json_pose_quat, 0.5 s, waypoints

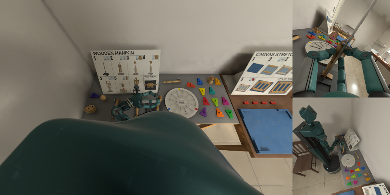R 338 58 912, 38 -92 4, -92 -38 0, 22, tips 0 -24 153, 16 9 151, -14 8 150. Base. Head 23 64. Camera 87 25 1440, 41 18 -90, 39 -92 0
{"arm": {"position": [0.338, 0.058, 0.912], "rotation": [0.402, 0.577, -0.385, 0.598], "gripper": 0.022, "thumb": [0.000, -0.024, 0.153], "index": [0.016, 0.009, 0.151], "middle": [-0.014, 0.008, 0.150]}, "base": [0.000, 0.000, 0.000], "head": [0.404, 1.109]}

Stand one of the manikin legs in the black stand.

{"arm": {"position": [0.338, 0.059, 0.908], "gripper": 0.007, "thumb": [0.000, -0.016, 0.150], "index": [0.011, 0.004, 0.148], "middle": [-0.009, 0.003, 0.147]}}
